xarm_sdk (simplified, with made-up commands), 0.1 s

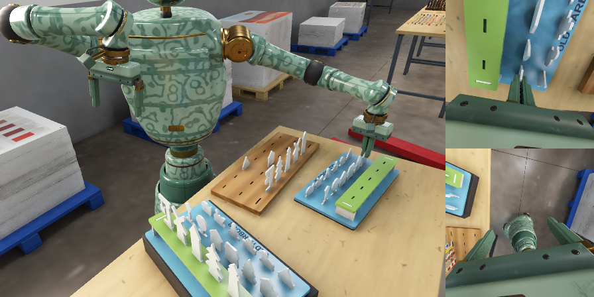R 438 -106 312, 2 -16 -99, -28 -95 15, 110. L 319 656 58, 0 0 -100, -72 -70 0, 3. Base. Camera 1195 155 627, -86 1 -52, 3 100 -3
right.set_servo_cartesian([437.8, -105.6, 312.1, 171.4, -3.9, -16.1])
right.set_gripper_position(850)
left.set_servo_cartesian([319.4, 656.4, 57.6, -179.9, 0.0, -45.8])
left.set_gripper_position(24)
base.move(0.0, 0.0, 0.0)

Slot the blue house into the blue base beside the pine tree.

right.set_servo_cartesian([438.0, -105.4, 312.1, 171.4, -3.9, -16.1])
left.set_servo_cartesian([319.6, 656.6, 57.0, -179.9, 0.0, -45.8])
left.set_gripper_position(171)
